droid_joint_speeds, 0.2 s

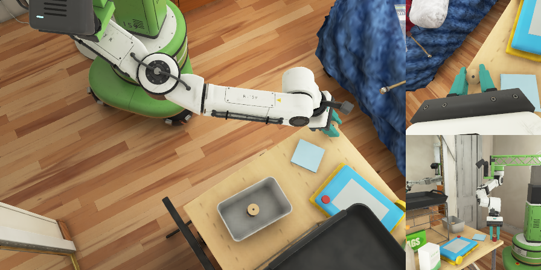R joints -64 79 -79 37 -114 48 13, 367 806 907, -1 65 -76, 100 1 0, 29. Torso joints 375. Camera 832 565 1864, -33 -10 -94, -29 96 0

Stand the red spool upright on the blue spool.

[0.01, 0.05, 0.00, 0.04, 0.01, 0.05, 0.02, 1.00, 0.000]
